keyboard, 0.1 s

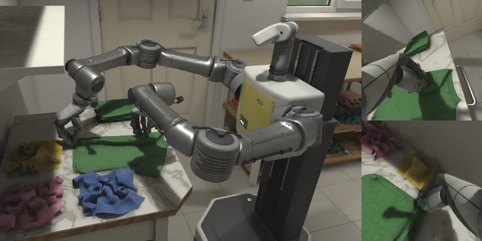R -351 630 951, 14 99 4, -94 15 -31, 0, tips 19 52 131, 19 61 136, 6 55 133, -11 53 131. L -102 616 997, 0 100 0, 66 0 -75, 0, tips 18 -47 132, 26 -61 135, 7 -61 135, -11 -56 132. Base. Camera 1457, 2 49 87, 100 -5 0

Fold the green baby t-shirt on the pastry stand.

L> f2 s1
